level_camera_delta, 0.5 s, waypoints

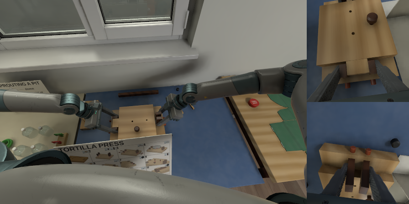R 31 674 316, -50 87 -6, 11 -1 -99, 51. L -211 678 291, 49 87 5, 10 -1 -99, 84. Base. Head 9 57. Camera 736, 0 84 54, 100 0 0

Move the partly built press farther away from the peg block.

R544471505501500500460 L545471504501500499460 B500500500
